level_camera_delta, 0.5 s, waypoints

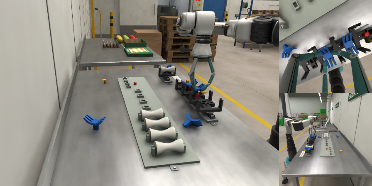R 270 350 961, 0 100 -3, 73 2 68, 36, tips 0 -23 198, 25 14 200, -19 9 198. Base. Camera 438, 1 37 93, 100 -2 0

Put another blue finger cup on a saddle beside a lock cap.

R500510500502500501486t500504499i487493497m508498498 B500500500
